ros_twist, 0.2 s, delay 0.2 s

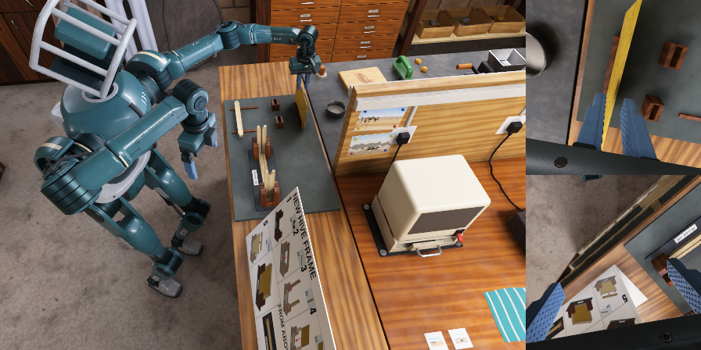R 388 -80 334, 0 0 -100, 0 100 0, 110. L 503 511 168, 0 0 -100, -88 -47 0, 17. Base. Camera 745 -588 1045, -21 57 -79, 94 35 0

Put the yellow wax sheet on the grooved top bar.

right_twist: {linear: {x: 0.000, y: 0.000, z: 0.000}, angular: {x: 0.00, y: 0.00, z: 0.00}}
right_gripper: {position: 0.110}
left_twist: {linear: {x: 0.001, y: -0.003, z: -0.038}, angular: {x: 0.00, y: 0.00, z: 0.00}}
left_gripper: {position: 0.017}
cmd_vel: {linear: {x: 0.000, y: 0.000}, angular: {z: 0.00}}
